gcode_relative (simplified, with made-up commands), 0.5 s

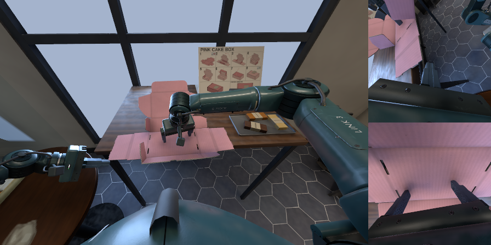R 472 -16 857, 27 6 -96, -22 98 0, 103. L 395 271 821, 27 -76 -59, -57 37 -73, 0. Base. Head -6 42. Camera 111 -8 1262, 74 -8 -67, -11 -99 0

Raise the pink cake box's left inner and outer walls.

T1 G91 G1 X0.0 Y0.0 Z0.0 A0.0 B0.0 C0.0 S103.6
T2 G91 G1 X9.1 Y-44.2 Z43.2 A0.0 B0.0 C0.0 S0.2
